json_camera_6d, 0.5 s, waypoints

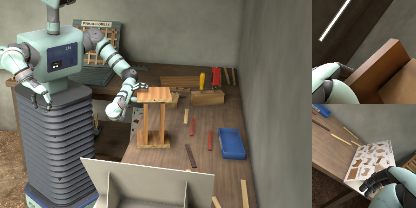R -428 13 1342, -1 91 41, 89 20 -40, 45, tips 13 10 104, 18 68 106, 4 68 105. L -43 -53 1682, 99 -6 -12, 11 89 45, 40, tips 13 -13 104, 18 -65 105, 3 -65 105. Base. Camera 893, 2 -91 -41
{"right": {"position": [-0.428, 0.013, 1.342], "rotation": [0.448, -0.362, 0.817, 0.894, 0.197, -0.403], "gripper": 0.045, "thumb": [0.013, 0.010, 0.104], "index": [0.018, 0.068, 0.106], "middle": [0.004, 0.068, 0.105]}, "left": {"position": [-0.043, -0.053, 1.682], "rotation": [-0.074, 0.460, -0.885, 0.108, 0.886, 0.452], "gripper": 0.040, "thumb": [0.013, -0.013, 0.104], "index": [0.018, -0.065, 0.105], "middle": [0.003, -0.065, 0.105]}, "base": [0.000, 0.000, 0.000]}

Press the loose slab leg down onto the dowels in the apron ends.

{"right": {"position": [-0.428, 0.013, 1.342], "rotation": [0.448, -0.362, 0.817, 0.894, 0.198, -0.403], "gripper": 0.044, "thumb": [0.013, 0.010, 0.104], "index": [0.018, 0.068, 0.106], "middle": [0.004, 0.068, 0.105]}, "left": {"position": [-0.127, -0.057, 1.688], "rotation": [-0.077, 0.463, -0.883, 0.104, 0.885, 0.454], "gripper": 0.039, "thumb": [0.013, -0.012, 0.104], "index": [0.017, -0.065, 0.105], "middle": [0.003, -0.064, 0.105]}, "base": [0.000, 0.000, 0.000]}
